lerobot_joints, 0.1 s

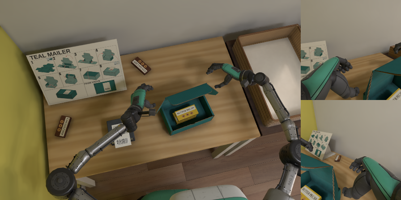R joints 92 40 -87 56 138 -48 -25, 686 -153 980, -8 60 -79, 87 43 24, 61, tips 15 9 124, 21 84 125, 4 85 125, -12 85 122, -27 87 109. L joints 110 62 -110 112 40 -32 101, 604 141 982, 30 -53 -79, -95 -18 -24, 60, tips 15 -9 124, 21 -84 125, 4 -85 125, -13 -85 122, -27 -87 109. Torso joints 227. Base. Camera 134 163 2121, 37 -1 -93, -3 -100 0
{"right_j1.pos": 92.4, "right_j2.pos": 40.1, "right_j3.pos": -86.5, "right_j4.pos": 56.2, "right_j5.pos": 138.4, "right_j6.pos": -47.8, "right_j7.pos": -24.6, "right_grip.pos": 63, "right_thumb_x.pos": 14.6, "right_thumb_y.pos": 8.8, "right_thumb_z.pos": 123.9, "right_index_x.pos": 20.9, "right_index_y.pos": 84.2, "right_index_z.pos": 125.0, "right_middle_x.pos": 4.3, "right_middle_y.pos": 84.9, "right_middle_z.pos": 124.9, "right_ring_x.pos": -12.2, "right_ring_y.pos": 84.8, "right_ring_z.pos": 121.5, "right_little_x.pos": -27.4, "right_little_y.pos": 87.3, "right_little_z.pos": 109.3, "left_j1.pos": 110.2, "left_j2.pos": 61.8, "left_j3.pos": -110.5, "left_j4.pos": 112.4, "left_j5.pos": 39.9, "left_j6.pos": -31.6, "left_j7.pos": 101.5, "left_grip.pos": 63, "left_thumb_x.pos": 14.9, "left_thumb_y.pos": -9.1, "left_thumb_z.pos": 124.3, "left_index_x.pos": 21.1, "left_index_y.pos": -84.1, "left_index_z.pos": 125.4, "left_middle_x.pos": 4.0, "left_middle_y.pos": -84.7, "left_middle_z.pos": 124.9, "left_ring_x.pos": -12.7, "left_ring_y.pos": -84.6, "left_ring_z.pos": 121.8, "left_little_x.pos": -27.3, "left_little_y.pos": -87.5, "left_little_z.pos": 109.0, "t1.pos": 227.3, "forward.pos": 0.0, "left.pos": 0.0, "turn_left.pos": 0.0}

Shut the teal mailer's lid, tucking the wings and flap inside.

{"right_j1.pos": 92.4, "right_j2.pos": 40.0, "right_j3.pos": -86.5, "right_j4.pos": 56.0, "right_j5.pos": 138.5, "right_j6.pos": -48.0, "right_j7.pos": -24.7, "right_grip.pos": 63, "right_thumb_x.pos": 14.6, "right_thumb_y.pos": 8.9, "right_thumb_z.pos": 123.9, "right_index_x.pos": 20.8, "right_index_y.pos": 84.4, "right_index_z.pos": 125.0, "right_middle_x.pos": 4.3, "right_middle_y.pos": 85.0, "right_middle_z.pos": 124.9, "right_ring_x.pos": -12.2, "right_ring_y.pos": 84.9, "right_ring_z.pos": 121.5, "right_little_x.pos": -27.4, "right_little_y.pos": 87.3, "right_little_z.pos": 109.3, "left_j1.pos": 109.9, "left_j2.pos": 61.7, "left_j3.pos": -110.3, "left_j4.pos": 112.4, "left_j5.pos": 39.2, "left_j6.pos": -31.8, "left_j7.pos": 101.7, "left_grip.pos": 63, "left_thumb_x.pos": 14.9, "left_thumb_y.pos": -9.4, "left_thumb_z.pos": 124.3, "left_index_x.pos": 21.1, "left_index_y.pos": -84.2, "left_index_z.pos": 125.4, "left_middle_x.pos": 4.1, "left_middle_y.pos": -84.9, "left_middle_z.pos": 124.9, "left_ring_x.pos": -12.7, "left_ring_y.pos": -84.8, "left_ring_z.pos": 121.8, "left_little_x.pos": -27.5, "left_little_y.pos": -86.6, "left_little_z.pos": 109.0, "t1.pos": 227.4, "forward.pos": 0.1, "left.pos": -0.1, "turn_left.pos": 0.0}
